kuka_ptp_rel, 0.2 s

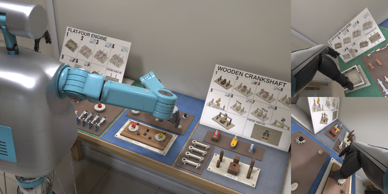R joints 45 72 -58 105 47 -105 137, 368 -512 69, 0 0 -100, -29 -96 0, 42, tips 16 8 125, 15 86 126, 6 44 75. L joints 87 37 -59 127 60 -110 75, 441 135 317, 0 0 -100, -100 0 0, 96, tips 15 12 123, 21 -106 124, 4 -106 125. Torso joints 344. Base. Camera -837 -711 1067, 79 21 -58, 27 -96 3

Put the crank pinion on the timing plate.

R: PTP_REL {A1 5.31, A2 -5.56, A3 -0.57, A4 -11.94, A5 -3.50, A6 2.77, A7 -10.77}
R: GRIP(25.6)
R: SET_thumb({thumb_x -0.2, thumb_y 6.8, thumb_z -0.1})
R: SET_index({index_x 0.0, index_y -6.9, index_z 0.0})
L: PTP_REL {A1 0.09, A2 -0.02, A3 0.07, A4 0.04, A5 0.10, A6 -0.09, A7 0.04}
